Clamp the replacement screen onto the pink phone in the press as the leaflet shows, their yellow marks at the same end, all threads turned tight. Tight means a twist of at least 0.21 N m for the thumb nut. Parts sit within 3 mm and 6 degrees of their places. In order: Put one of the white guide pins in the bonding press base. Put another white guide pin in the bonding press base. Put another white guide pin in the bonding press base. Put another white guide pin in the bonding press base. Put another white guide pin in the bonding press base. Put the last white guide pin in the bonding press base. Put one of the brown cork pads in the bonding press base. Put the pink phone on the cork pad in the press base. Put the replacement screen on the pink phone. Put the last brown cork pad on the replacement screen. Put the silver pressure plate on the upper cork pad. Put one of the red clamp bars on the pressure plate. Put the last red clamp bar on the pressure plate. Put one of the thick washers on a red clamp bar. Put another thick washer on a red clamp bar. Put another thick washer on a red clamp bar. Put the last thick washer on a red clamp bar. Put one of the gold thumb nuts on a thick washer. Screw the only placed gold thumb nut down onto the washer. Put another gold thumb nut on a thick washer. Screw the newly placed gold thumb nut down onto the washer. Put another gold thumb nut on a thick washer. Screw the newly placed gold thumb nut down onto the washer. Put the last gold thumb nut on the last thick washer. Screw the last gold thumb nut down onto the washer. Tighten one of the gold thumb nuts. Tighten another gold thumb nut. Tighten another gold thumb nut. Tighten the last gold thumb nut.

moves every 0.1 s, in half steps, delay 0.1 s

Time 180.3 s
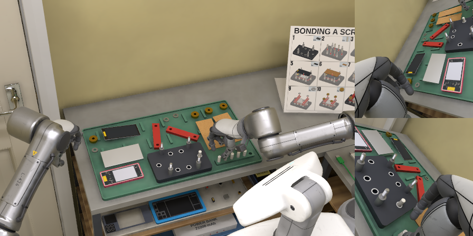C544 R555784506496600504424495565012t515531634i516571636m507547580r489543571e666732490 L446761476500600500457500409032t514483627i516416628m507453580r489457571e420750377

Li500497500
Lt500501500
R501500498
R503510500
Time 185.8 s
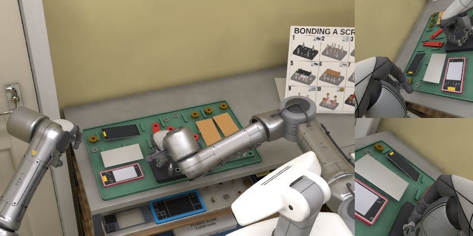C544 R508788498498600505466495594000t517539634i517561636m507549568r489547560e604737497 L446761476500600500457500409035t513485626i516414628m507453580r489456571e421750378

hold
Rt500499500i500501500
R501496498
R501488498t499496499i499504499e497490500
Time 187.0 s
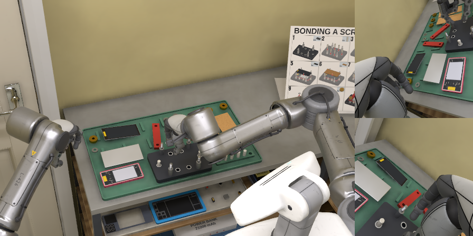C544 R521773501497600505454494589011t515531634i517570635m507546578r489544570e621728499 L446761476500600500457500410035t514485626i516414627m507453580r489456571e421750378

R621498526499462502500m500500501r500500501
R621500526498462499500
R621500526498464499500
R619502525498466499500
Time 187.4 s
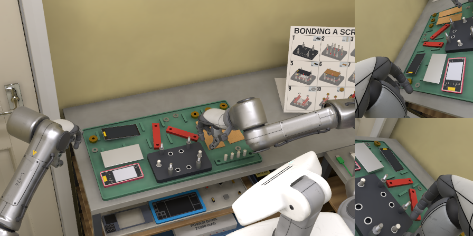C544 R547773507496600504431494572012t515531634i517570635m507547580r489544571e656726494 L446761476500600500457500409035t514485626i516414627m507453580r489456571e420750377

R616504526499466502500e616460427
R597514523499470502500e588468437
R567536516500482500500
R539550509498492499500
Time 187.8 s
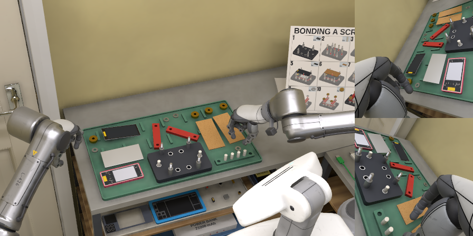C544 R571775512495600503415494553012t515531634i517570635m507547580r489544571e682719479 L446761476500600500457500409035t514485626i516414627m507453580r489456571e420751378

R517546504498496499500
R506532499
R500514497
hold
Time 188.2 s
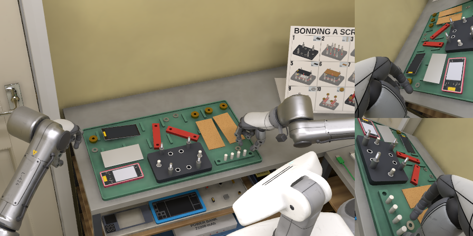C544 R576785514495600502413495549012t515531634i517570635m507547580r489544571e685723477 L446761476500600500457500409035t514485626i516414627m507453580r489456571e421750378

hold
R501498498
R501504498
R501514498
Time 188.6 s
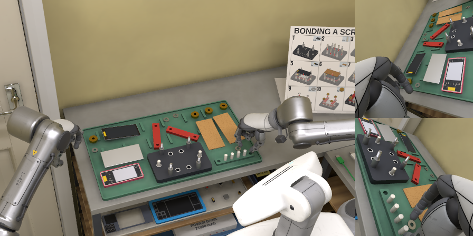C544 R576785514495600502413495550012t515531634i517570635m507547580r489544571e685723477 L446761476500600500457500409035t514485626i516414627m507453580r489456571e421750378

R500520497t500502500i499498500
R500520497t501504500i500496500
R501514498i500496500
R501506498t500503500i500495500
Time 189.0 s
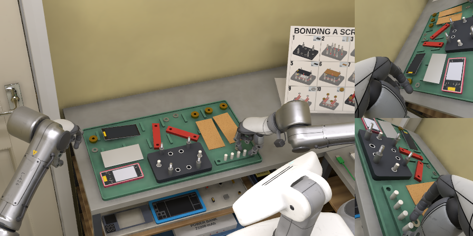C544 R576789514495600502413495550007t516534634i517567635m507547580r489544571e685726477 L446761476500600500457500409035t514485626i516414627m507453580r489456571e421750378

Rt500503500i500496500
Ri500495500
Rt500503500i500495500
Rt501503500i501495500
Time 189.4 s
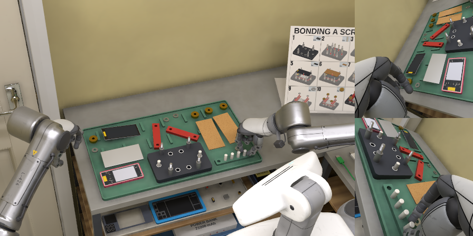C544 R576790514495600502413495550001t516537634i517562636m507547580r489544571e685726477 L446761476500600500457500409035t514485626i516414627m507453580r489456571e421750378

hold
Rt500503499i501495498r500500499
R501492498t501508497i502490496m500500497r500500497
R501478498t501513495i502486494
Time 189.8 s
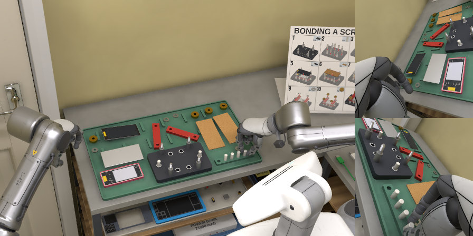C544 R576789514495600502413495550000t516537634i518560636m507547580r489544571e685726477 L446761476500600500457500409035t514485626i516414627m507453580r489456571e421750378

R498460499t501513496i502488495m500500496r500500497
R494440498500502500500t501513496i502488495m500500497r500500497
R471436497500510500500t501513496m500500497r500500497
R433452494500524500500t501513496m500500497r500500497e439496546
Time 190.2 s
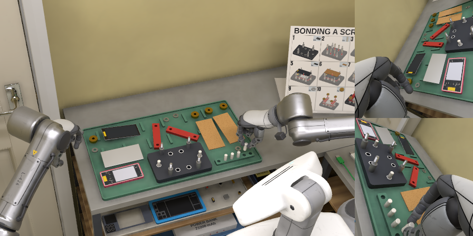C544 R574780514495600503414495551000t517538634i518559635m507547575r489544567e685722477 L446761476500600500457500409035t514485626i516414627m507453580r489456571e421750378

R398472492500536500500t501513496m500500497r500501497
R380488492501542498500t501513496m500500497r500501497
R374494492501544498500
R374498490502544501500t501513496m500500497r500501498
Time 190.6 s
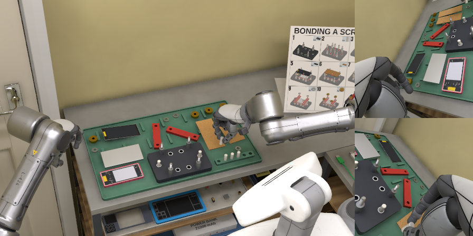C544 R552775512497600503431496572000t517539634i518559635m507547571r489545563e666724490 L446761476500600500458500409035t514485626i516414627m507453580r489456571e421751378

R375498488502544501500e333518546
R380500489503542500500e332510528
R395512492503536500500t501512496m500501499r500501499e356514511
R425532493502526501500
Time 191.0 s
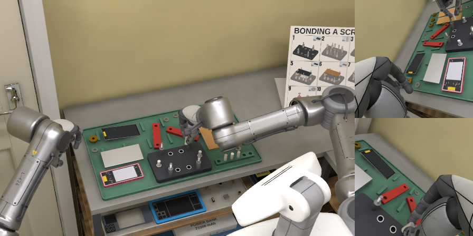C544 R523775510498600504460495591000t517539634i518559635m507547569r489546561e624729499 L446761476500600500457500409035t514485626i516414627m507453580r489456571e420750378

R457544496502514501500
R481542498502506501500
R497530497
R503514500
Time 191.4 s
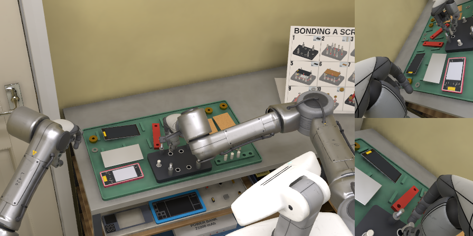C544 R517783510498600505466495594000t517539634i518559635m507548568r489546561e615734499 L446761476500600500457500409035t514485626i516414627m507453580r489456571e420750378

hold
hold
R503498497
hold
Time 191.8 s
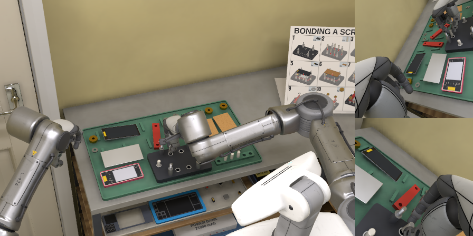C544 R517784510498600505466495594000t517539634i518559635m507548568r489546561e615735499 L446761476500600500457500409035t514485626i516414627m507453580r489456571e420750378

R504500498
R503502500
R501504498
R501506498
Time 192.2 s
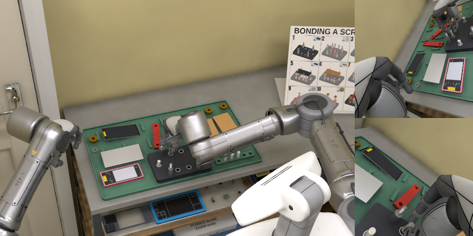C544 R517785510498600505466495594000t517539634i518559635m507548568r489546561e616735499 L446761476500600500457500409035t514485626i516414627m507453580r489456571e420750378

R504506498
R504506498
R501508498
R501508498
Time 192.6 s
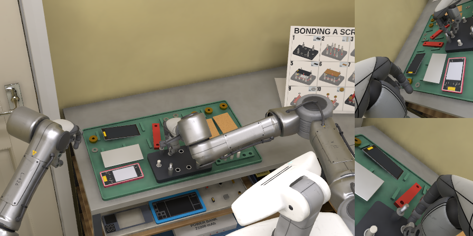C544 R517787510498600505466495594000t517539634i518559635m507548568r489546561e616737499 L446761476500600500457500409035t514485626i516414627m507453580r489456571e420750378

R503506497
R504504498
hold
hold
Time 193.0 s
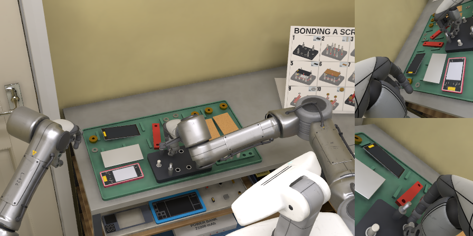C544 R517788510498600505466495594000t517539634i518559635m507548568r489546561e616738499 L446761476500600500457500409035t514485626i516414627m507453580r489456571e420750378

hold
Rt501507498i501493498
R501498498500502500500t500501500i500499500
Rt500499500i500501500
R501496498
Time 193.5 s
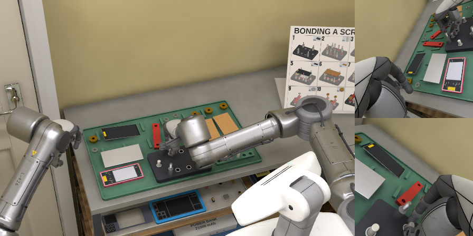C544 R517788510498600505467495594000t516538634i518561636m507548568r489546561e615738499 L446761476500600500457500409035t514485626i516414627m507453580r489456571e421750378

Rt500499500
R504494498t500499500i500501500
R504482498t499496500i499504500
R504466498t500499500i500501500e496476502
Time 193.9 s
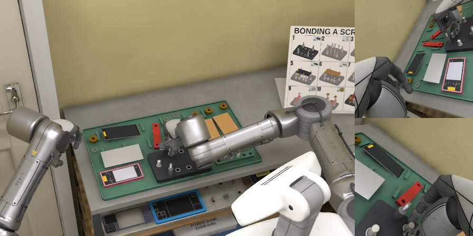C544 R517788510498600505467495594002t516536634i518561635m507548568r489546561e615738499 L446761476500600500457500409035t514485626i516414627m507453580r489456571e421750378

R507448498t499496500i499505500m500500502r500499503e500464503
R518438500500496500500t499496500i499506500m500500505r500498506
R553446502500482500500i499506500m500497506r500497507
R587464501500466500500m499499507r500499506
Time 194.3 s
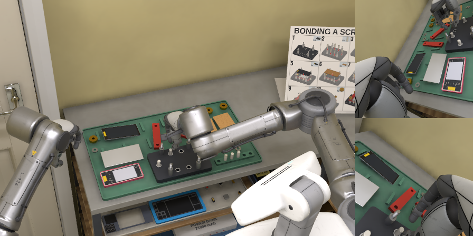C544 R519777510498600505464495593010t515531634i517568635m507548572r489545565e622730499 L446761476500600500457500410035t514485626i516414627m507453580r489456571e421750378

R611482503499458502500m499500505r500500504
R621494504500454500500i500501500m500501504r500500503e658486472 Le502504504
R622498502498452499500e656478458
R621500501498454499500m500500502e647476444
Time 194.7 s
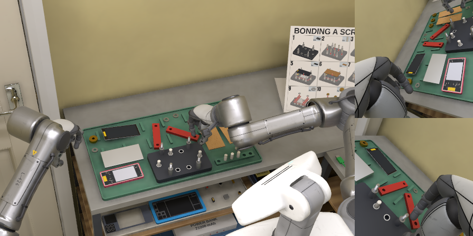C544 R543773511497600505437494577012t515530634i517571635m507547578r489544571e655726494 L446761476500600500457500410035t514485626i516414627m507453580r489456571e421751378

R615504501499456502500e636476435
R607510502499458502500e614472433
R581530502498470499500
R551550501498484499500
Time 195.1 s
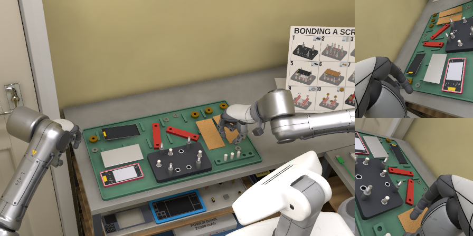C544 R566775512495600504416494554012t515530634i517571635m507546580r489543571e679721481 L446761476500600500457500409035t514485626i516414627m507453580r489456571e421751378

R523548501
R507538501
R501520498
hold
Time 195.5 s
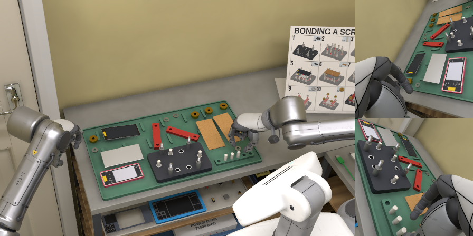C544 R570784512496600503413495550012t515530634i517571635m507546580r489543571e682725480 L446761476500600500457500409035t514485626i516414627m507453580r489456571e421751378

hold
hold
R501510498
R501522498t500501500i500499500
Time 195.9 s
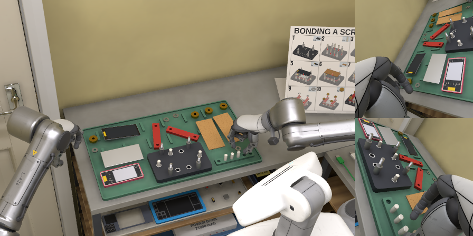C544 R570785512496600503414495550012t515530634i517571635m507546580r489543571e682726480 L446761476500600500457500409035t514485626i516414627m507453580r489456571e421751378

R501524498t501504500i500495500
R501518498
Rt500503500i500495500
Rt500503500i500495500
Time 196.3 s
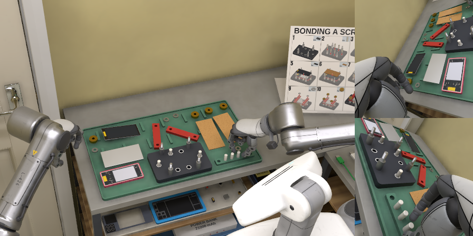C544 R570789512496600503413495550007t516533634i517567636m507547580r489543571e681729480 L446761476500600500457500409035t514485626i516414627m507453580r489456571e421751378

Rt500503500i500495500
Rt501503500i501494500
Rt501503501i501494500
Rt501503500
